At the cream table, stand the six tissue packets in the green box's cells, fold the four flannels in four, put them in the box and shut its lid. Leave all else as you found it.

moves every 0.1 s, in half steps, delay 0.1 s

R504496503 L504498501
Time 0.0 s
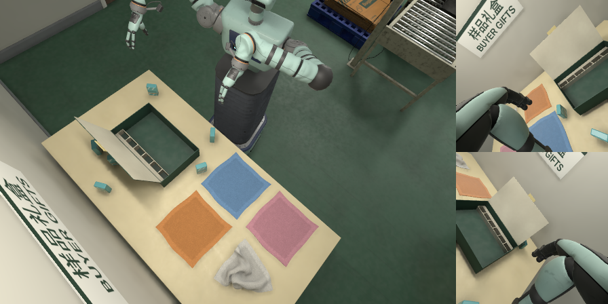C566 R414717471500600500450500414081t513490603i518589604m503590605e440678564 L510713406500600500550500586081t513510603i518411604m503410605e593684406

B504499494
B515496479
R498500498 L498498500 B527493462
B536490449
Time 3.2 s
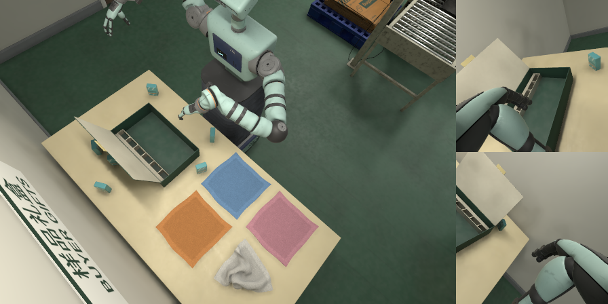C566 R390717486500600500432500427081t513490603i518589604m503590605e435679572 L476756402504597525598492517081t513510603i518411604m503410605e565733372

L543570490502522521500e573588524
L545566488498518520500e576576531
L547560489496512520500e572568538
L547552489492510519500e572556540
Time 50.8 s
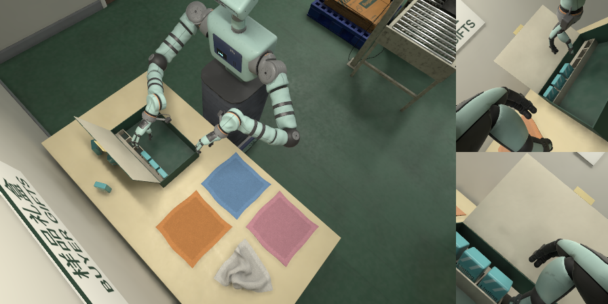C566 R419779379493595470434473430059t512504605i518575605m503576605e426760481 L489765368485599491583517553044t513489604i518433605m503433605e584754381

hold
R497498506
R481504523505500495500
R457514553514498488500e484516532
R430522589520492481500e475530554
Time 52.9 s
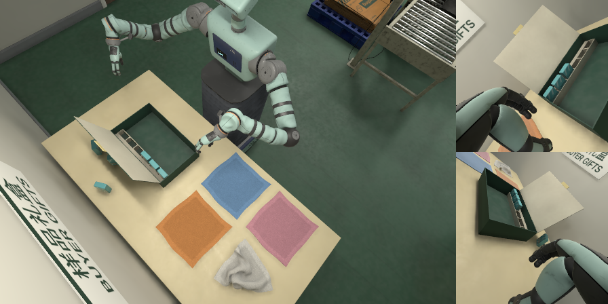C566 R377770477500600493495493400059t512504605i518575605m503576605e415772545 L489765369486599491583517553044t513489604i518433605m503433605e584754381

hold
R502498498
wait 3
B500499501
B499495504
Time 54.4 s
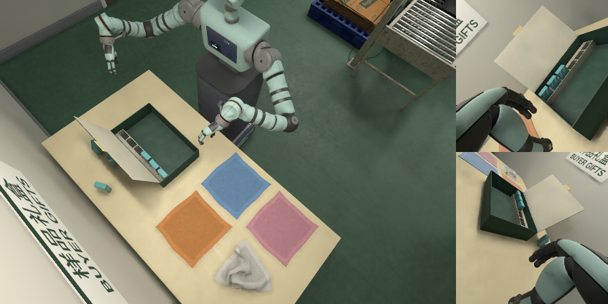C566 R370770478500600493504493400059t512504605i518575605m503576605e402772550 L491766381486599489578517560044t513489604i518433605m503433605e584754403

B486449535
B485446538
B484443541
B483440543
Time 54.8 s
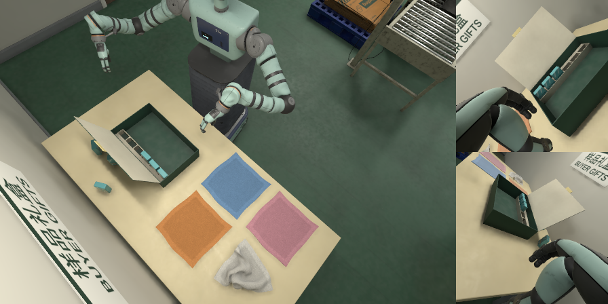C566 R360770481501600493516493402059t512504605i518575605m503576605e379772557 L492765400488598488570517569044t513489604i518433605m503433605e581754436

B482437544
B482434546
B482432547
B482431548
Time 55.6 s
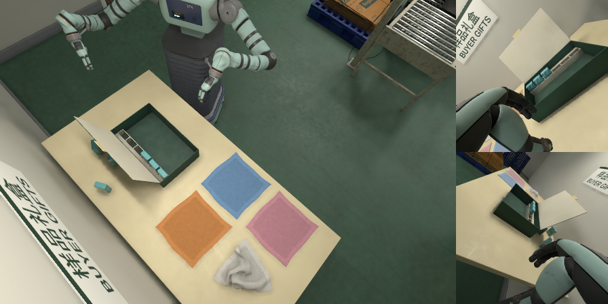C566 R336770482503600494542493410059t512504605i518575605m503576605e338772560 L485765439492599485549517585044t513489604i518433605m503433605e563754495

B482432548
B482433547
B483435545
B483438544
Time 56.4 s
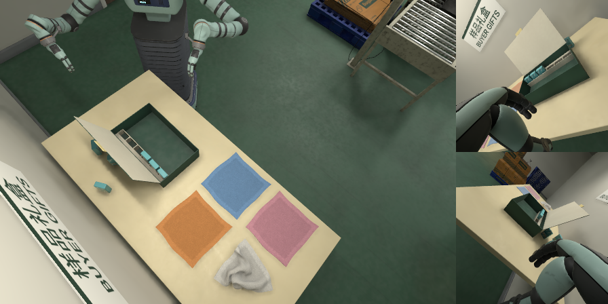C566 R313770476505600495565493425059t512504605i518575605m503576605e293772552 L468765476496598483523517596044t513489604i518433605m503433605e528754551

B487455532
B488460528
B490465525
B492469522
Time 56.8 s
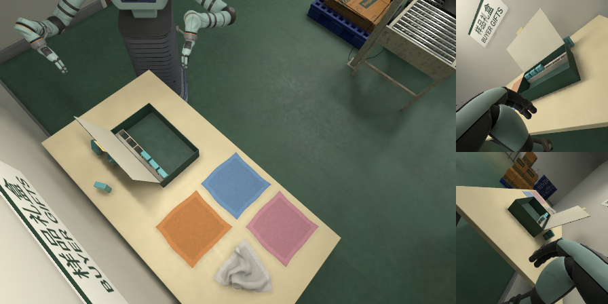C566 R305771473505600496573493432059t512504605i518575605m503576605e278772546 L459765488498599483514517598044t513489604i518433605m503433605e511754568

B493474518
B494480514
B495486510
B497492506
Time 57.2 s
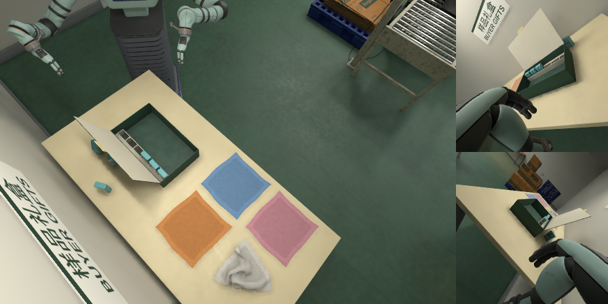C566 R300771470506600496577493436059t512504605i518575605m503576605e268772541 L453765495499599483508517598044t513489604i518433605m503433605e500754579

hold
R504496503
hold
hold
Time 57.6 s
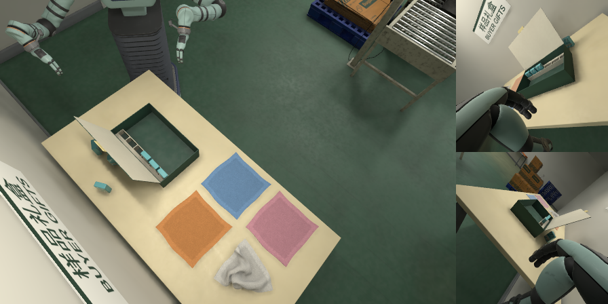C566 R300770470505600496577493437059t512504605i518575605m503576605e268772541 L453765496499599483507517598044t513489604i518433605m503433605e499754579

hold
hold
B503495506
B509487516
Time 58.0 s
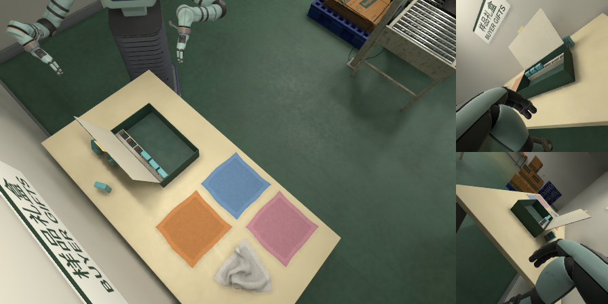C566 R300770470505600496577493437059t512504605i518575605m503576605e268772541 L453765496499599483507517598044t513489604i518433605m503433605e499754579

B515478527
B521470537
B527462546
B532456553
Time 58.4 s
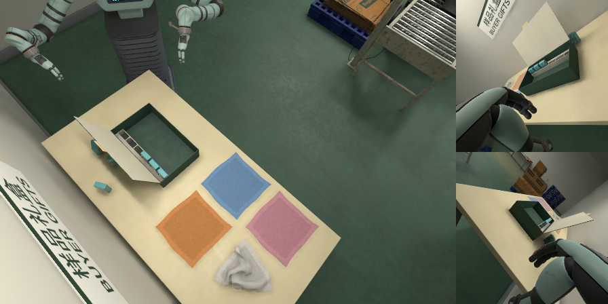C566 R304770457505600496582493443059t512504605i518575605m503576605e266772525 L455765495500598483499517598044t513489604i518433605m503433605e493754581

B535452559
B538450563
B539448565
B539448565
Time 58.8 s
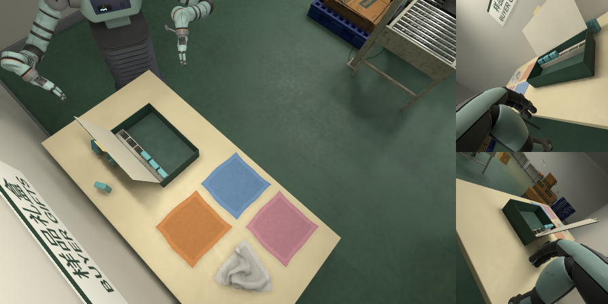C566 R314770428506600497591493458059t512504605i518575605m503576605e265772488 L456765492503598483482517597044t513489604i518433605m503433605e479754584

B538449563
B535453559
B531457553
B527463546
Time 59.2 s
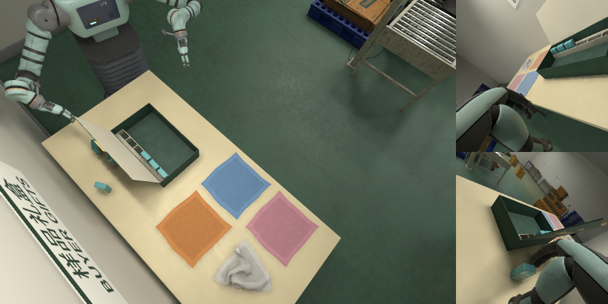C566 R331771398507600499597493477059t512504605i518575605m503576605e271772449 L458765488507599484464517592044t513489604i518433605m503433605e463754584

B522470537
B515478527
B509487516
hold
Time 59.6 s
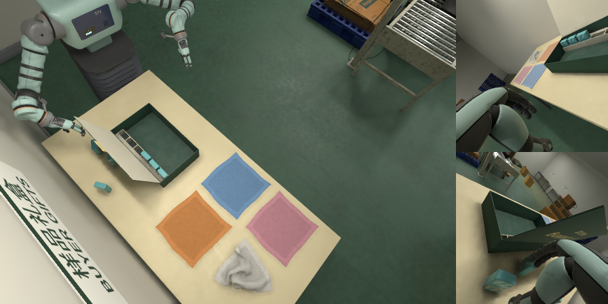C566 R345771383507600500599493488059t512504605i518575605m503576605e279772426 L460765487508599485453517587044t513489604i518433605m503433605e454754583

hold
hold
hold
hold
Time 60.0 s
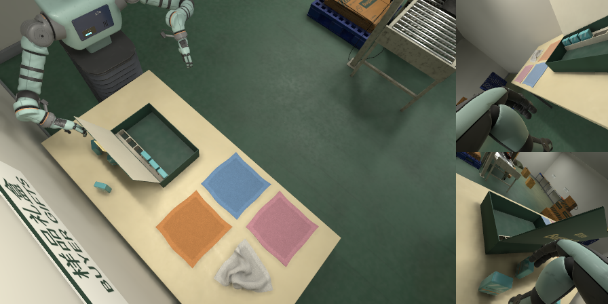C566 R346770383507600499599493489059t512504605i518575605m503576605e280772424 L460765488509598485452517586044t513489604i518433605m503433605e453754583

hold
hold
hold
R504496491498500502500t500499500
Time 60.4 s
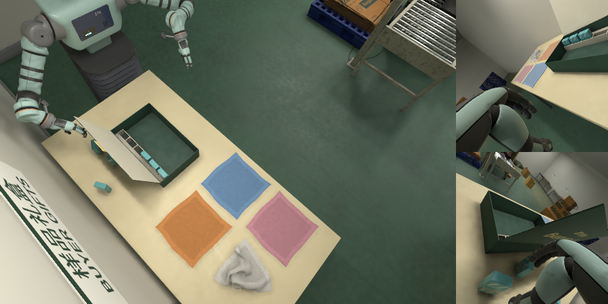C566 R346771382507600500599493489059t512504605i518575605m503576605e280772424 L460765487509599485452517586044t513489604i518433605m503433605e453754583

R509498475495500503500i500501500m500501500
R516500460491498504500t500499500
R521502451489498504500t500498500i500502500
R527506452491496504500t500499500m500501500e554492486
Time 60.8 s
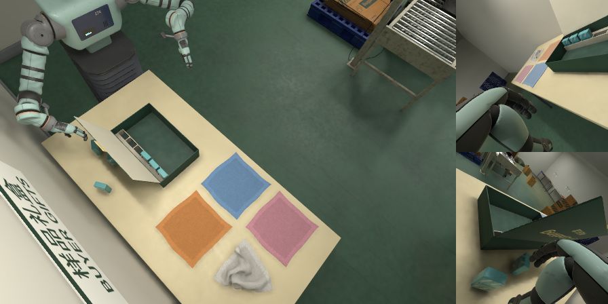C566 R348771376505600496599495490061t512503605i518576605m503576605e284770422 L460765488509599485452517586044t513489604i518433605m503433605e453754583

R533510455491494504500t500498500m500501500
R539516465494492501500i500501500
R542524473496488499500i500501500m500502500
R545530486498486498500
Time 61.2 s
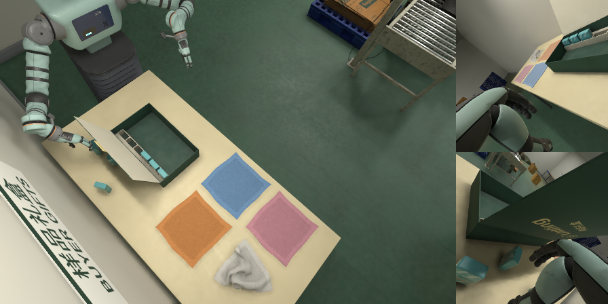C566 R355774366502600492600497495064t512501605i518577605m503577605e295768419 L460765488509599485452517586044t513489604i518433605m503433605e453754583

R547532497503486496500t500499500i500501500
R546534503505486495500
R548534507505484495500i500501500m500501500
R547534511507484495500i500501500
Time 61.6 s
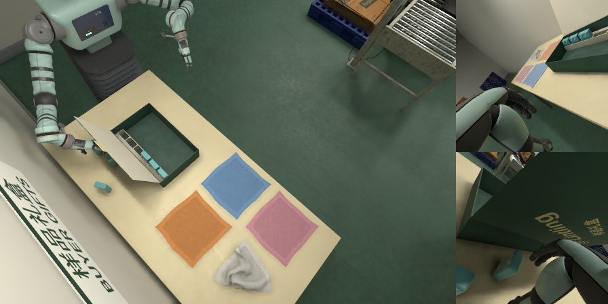C566 R366782364506600494600495506066t512500605i518578605m503579605e305767419 L460765488509599485452517586044t513489604i518433605m503433605e453754583

R542534512507486495500
R535528511505488495500
R523518508505492497500
R511508506502496498500
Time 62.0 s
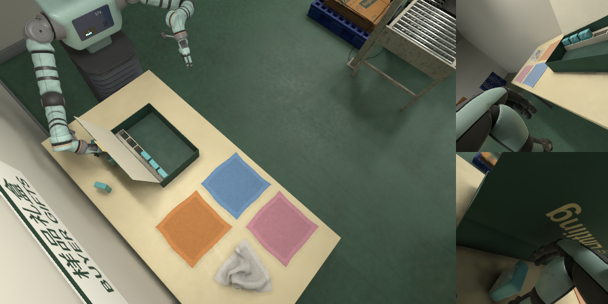C566 R376790366509600500598491517067t512500605i518579605m503579605e313766419 L460765488509599485452517586044t513489604i518433605m503433605e453754583

hold
hold
hold
hold
hold
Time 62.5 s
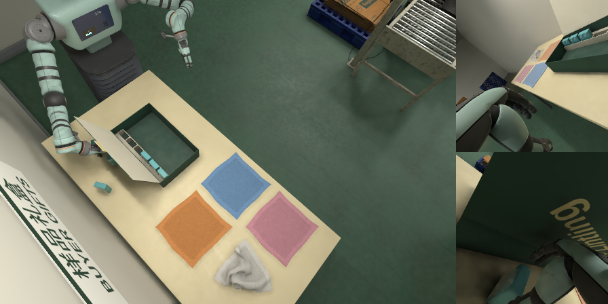C566 R377791367510599502598490518067t512500605i518579605m503579605e314766419 L460765488509599485452517586044t513489604i518433605m503433605e453754583

R502500502
R504504503500498500500
R506508503
R507510505
R505512505
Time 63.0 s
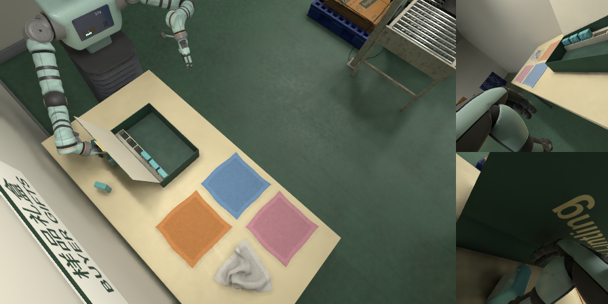C566 R378793367510599502598490519067t512500605i518579605m503579605e315766420 L460765488509599485452517586044t513489604i518433605m503433605e453754583

R502514502
R500516502
R500514502
R498512502
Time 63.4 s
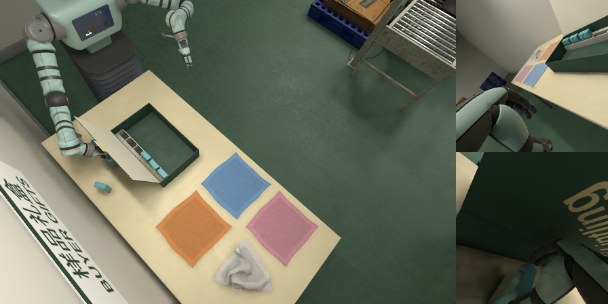C566 R380797367510599502598490519067t512500605i518579605m503579605e316767420 L460765488509599485452517586044t513489604i518433605m503433605e453754583

R498508502
R500502502
R500498502
hold
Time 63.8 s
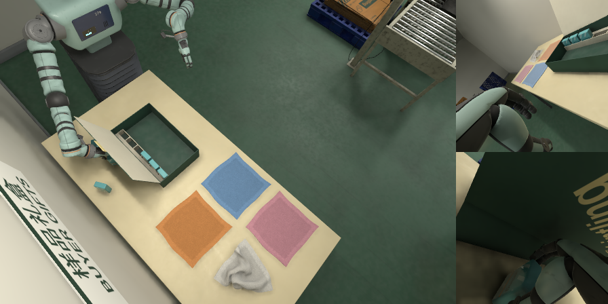C566 R380799367510599502598490519067t512500605i518579605m503579605e316767421 L460765488509599485452517586044t513489604i518433605m503433605e453754583

Rt500502500i500498500m500497500
Rt500505500i500496500m500495500
Ri500496500m500495500
Rt500505500i500496500m500495500
Rt500505500i500496500m500495500
Ri500496500m500495500
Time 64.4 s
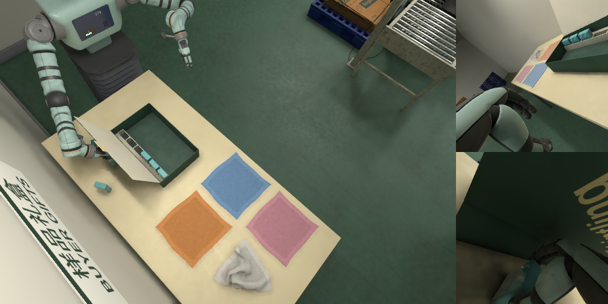C566 R380799367510599502598490519058t512504605i518575605m503574605e316767421 L460765488509599485452517586044t513489604i518433605m503433605e453754583

Rt500504500i500496500m500495500
Rt500499500i500495500m500501500
Rm500501500
Rt500502500i500499500m500499500
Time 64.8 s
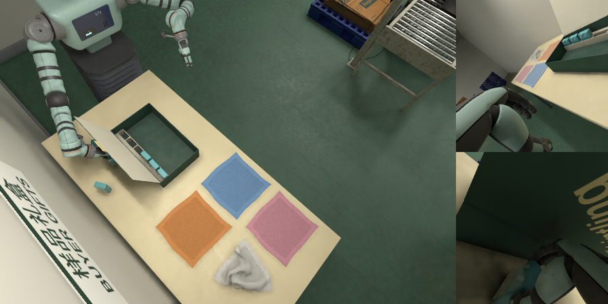C566 R380799367510599502598490519052t513506605i518571605m503571605e316767421 L460765488509599485452517586044t513489604i518433605m503433605e453754583

Rt501508500i500498500m500497500
Rt501511500i500497500m500496500
hold
Ri500495499m500496499
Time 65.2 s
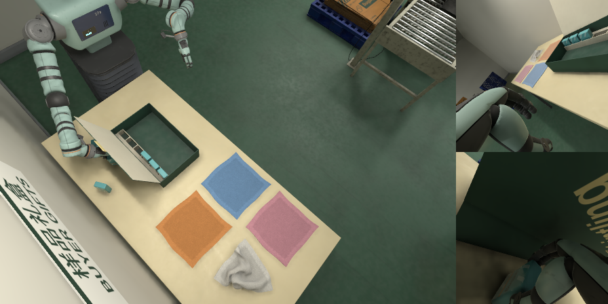C566 R380799367510599502598490519050t513508605i518570605m503570605e316767421 L460765488509599485452517586044t513489604i518433605m503433605e453754583

Rt500508499i500494499
Rm500496499
Ri500495500
hold
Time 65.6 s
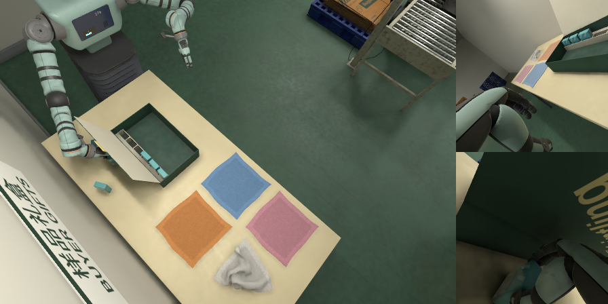C566 R380799367510599502598490519047t513509604i518569605m503569605e316767421 L460765488509599485452517586044t513489604i518433605m503433605e453754583

hold
R498490502
R498484502
R491474502498502498500
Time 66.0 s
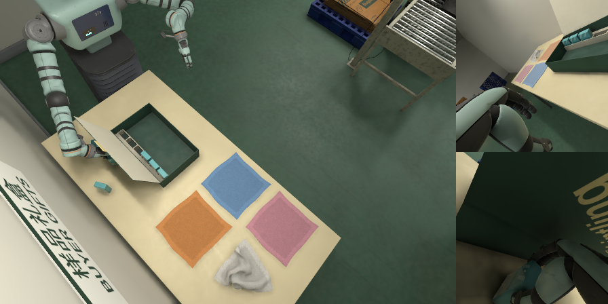C566 R380799367510599502598490519047t513510604i518568605m503569605e316767421 L460765488509599485452517586044t513489604i518433605m503433605e453754583

R484466501498504498500
R474462499496508497500e485508501
R465460500496510497500
R461458501496512497500
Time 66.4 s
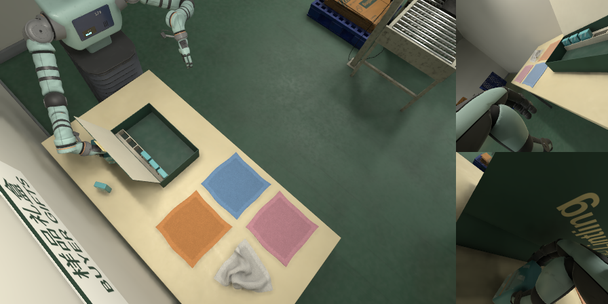C566 R377792367511599500598489516046t513510604i518568605m503569605e313768421 L460765488509599485452517586044t513489604i518433605m503433605e453754583

R459458500494512497500
R456458504494512497500
R458460508496512497500
R457464512496512497500
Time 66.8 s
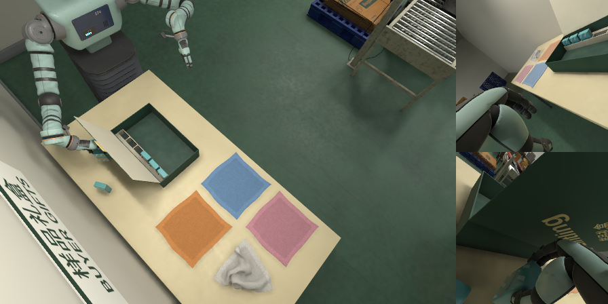C566 R368784367513599495599487507046t513510604i518568605m503569605e305771422 L460765488509599485452517586044t513489604i518433605m503433605e453754583

R456466518496510497500
R455472524498510500500
R458478531500508502500e461512511
R461484535500506502500e463514513
